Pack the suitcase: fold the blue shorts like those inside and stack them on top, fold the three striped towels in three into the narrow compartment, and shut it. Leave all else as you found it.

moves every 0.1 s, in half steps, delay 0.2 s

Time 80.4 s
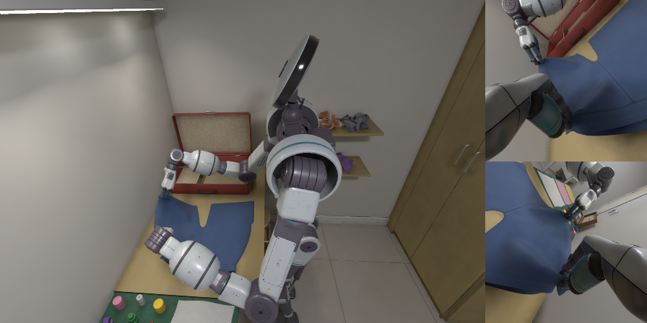C534 R376723492450586493506496400000t520544654i531562655m505561655e499716533 L397736411471596497516501401000t520461652i528442653m506443653e507722344

R551464501499500512500t504525491i498485493m501493496e543518508 L526482502498504516500
R553466502499500512500t505528490i499483493m501492496e549518509 L525482499498502516500
R555470502501500513500t505530488i500480491m501491495e553518510 L523484499497502516500
R555476502501500513500 L524490501497504514500
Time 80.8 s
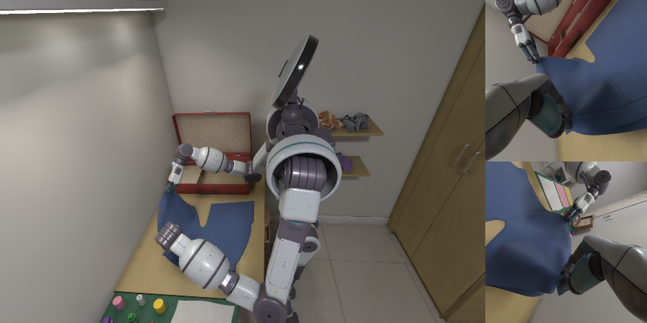C534 R388713493442581493505496400000t519544654i526563655m505560654e510721536 L402730411458590496513501401000t520461652i528442653m506443653e516723341

R552480504499500512500t505527490i503482493m501492496 L520492500499504512500
R547484502500500510500t504529489i500481492 L516492502499502512500
R534490502500500508500t504526491i500483493 L512496501498502508500
R522494501t503525491i498485494m502494497 L508498500499500506500
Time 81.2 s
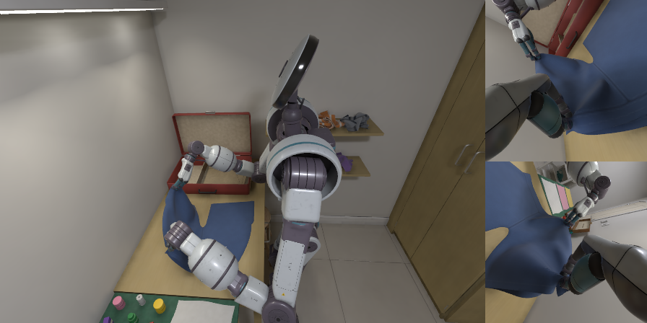C534 R399708493434575494505497400000t521544654i531561655m505559654e522724539 L407728411449586496511501401000t520461652i528442653m506443653e523724339

R510498500t502522492i495489495m502495497
Rt501516495i495494497m501498498 L502502500
Rm500497498
Ri500490496
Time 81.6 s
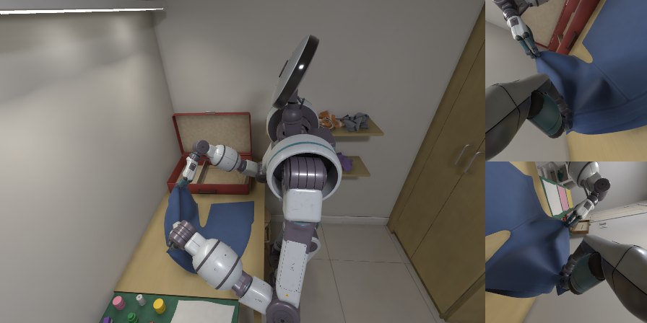C534 R402707493433574494505497400000t520544654i530562655m506560654e525725539 L408727411446584495511501401000t520461652i528442653m506443653e525724338

R502500500 L500500500
hold
hold
B497500500
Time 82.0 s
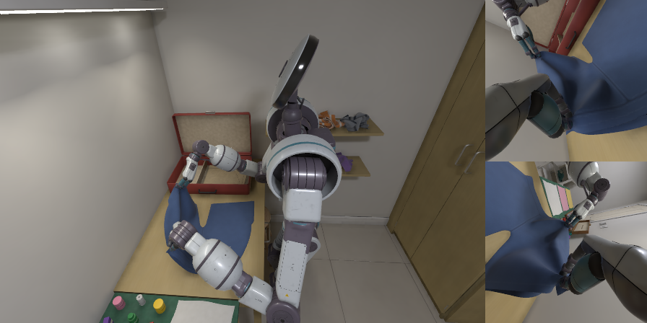C534 R402707493433574494505497400000t521544654i531563655m506561654e525725540 L408727411447584495511501401000t520461652i528442653m506443653e525724338

B487498500
B474496500
R510494500500500502500 B461494500
B450493499
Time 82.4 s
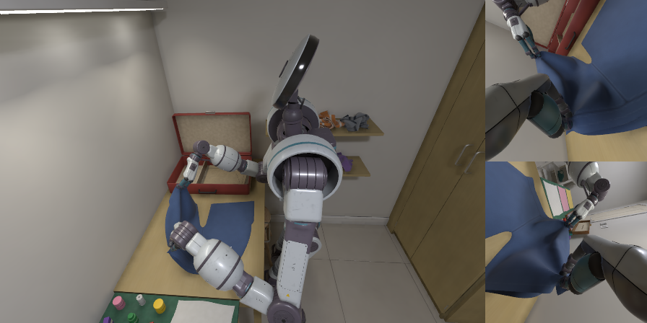C534 R406708493434575494505497400000t521544654i531562655m506561654e530725540 L412728412447585495510501401000t520461652i528442653m506443653e531724339

B443492499
B440491499
B440491500
B444492500
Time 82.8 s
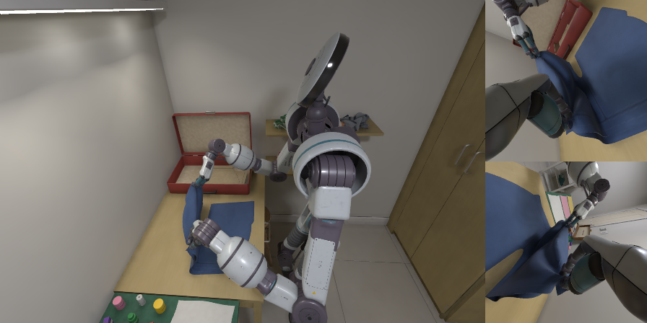C534 R432707495433574494505497400000t521544654i531562655m506561654e555725541 L437727413447584495510501401000t520461652i528442653m506443653e555724340

B451493500
B461494499
B473496499
B486498500
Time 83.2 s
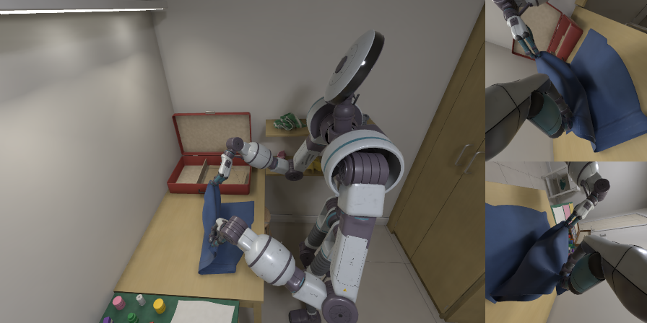C534 R453707496433574494505497400000t521544654i531562655m506561654e573725542 L458727414446584495510501401000t520461652i528442653m506443653e573724341

hold
hold
hold
hold
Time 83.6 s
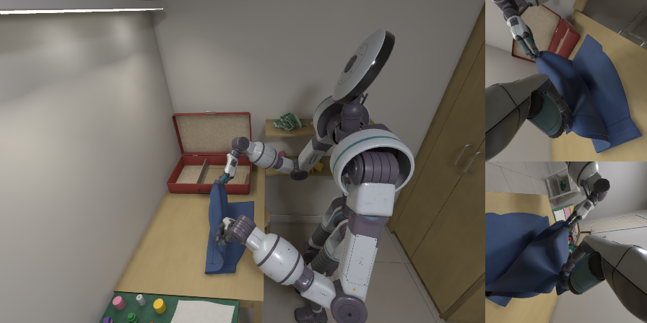C534 R458707496433574494505497400000t521544654i531562655m506561654e581725542 L463727415446584495510501401000t520461652i528442653m506443653e580724341

hold
hold
hold
hold
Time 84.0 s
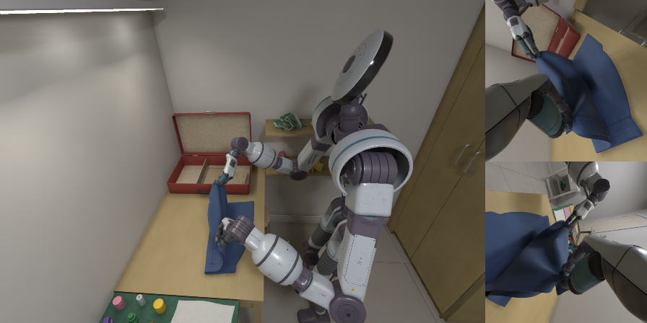C534 R458707496433574494505497400000t521544654i531562655m506561654e581725542 L463727415446584495510501401000t520461652i528442653m506443653e580724341

hold
hold
hold
hold
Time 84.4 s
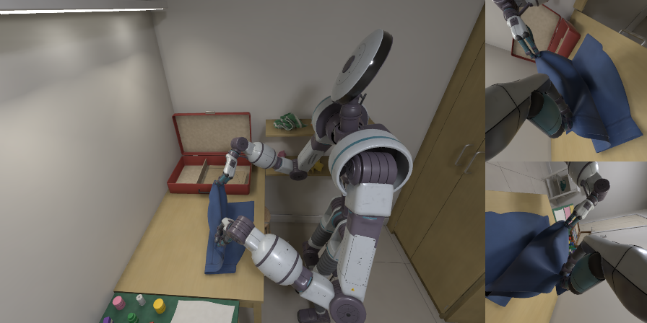C534 R458707496433574494505497400000t521544654i531562655m506561654e581725542 L463727415447584495510501401000t520461652i528442653m506443653e580724341

hold
R510504500500500502500 L500502500499500504500
R522510501501500506500 L502504500499502506500
R534516502500500510500 L508506500500502510500
